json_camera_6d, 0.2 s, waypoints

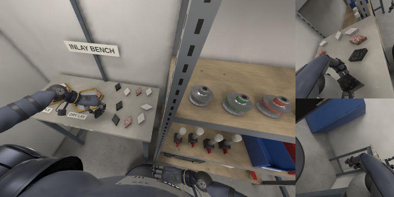R 87 416 605, -27 23 94, -96 2 -28, 96, tips 15 -12 123, 21 106 124, 4 106 125, -13 107 122, -28 104 102. L -302 78 648, 2 61 79, -96 23 -16, 37, tips 15 -20 124, 24 -72 126, 7 -72 125, -10 -41 58, -21 -40 53. Base. Camera 1440, 0 -62 -78
{"right": {"position": [0.087, 0.416, 0.605], "rotation": [0.088, 0.972, -0.216, -0.960, 0.025, -0.279], "gripper": 0.096, "thumb": [0.015, -0.012, 0.123], "index": [0.021, 0.106, 0.124], "middle": [0.004, 0.106, 0.125], "ring": [-0.013, 0.107, 0.122], "little": [-0.028, 0.104, 0.102]}, "left": {"position": [-0.302, 0.078, 0.648], "rotation": [0.282, 0.754, -0.593, -0.959, 0.233, -0.160], "gripper": 0.037, "thumb": [0.015, -0.020, 0.124], "index": [0.024, -0.072, 0.126], "middle": [0.007, -0.072, 0.125], "ring": [-0.010, -0.041, 0.058], "little": [-0.021, -0.040, 0.053]}, "base": [0.000, 0.000, 0.000]}

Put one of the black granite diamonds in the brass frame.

{"right": {"position": [0.087, 0.415, 0.605], "rotation": [0.088, 0.972, -0.217, -0.960, 0.025, -0.279], "gripper": 0.096, "thumb": [0.015, -0.012, 0.123], "index": [0.021, 0.106, 0.124], "middle": [0.004, 0.106, 0.125], "ring": [-0.013, 0.107, 0.122], "little": [-0.028, 0.104, 0.102]}, "left": {"position": [-0.324, 0.056, 0.661], "rotation": [0.163, 0.776, -0.610, -0.986, 0.140, -0.086], "gripper": 0.023, "thumb": [0.016, -0.036, 0.121], "index": [0.023, -0.063, 0.124], "middle": [0.006, -0.066, 0.123], "ring": [-0.010, -0.041, 0.057], "little": [-0.021, -0.041, 0.052]}, "base": [0.000, 0.000, 0.000]}
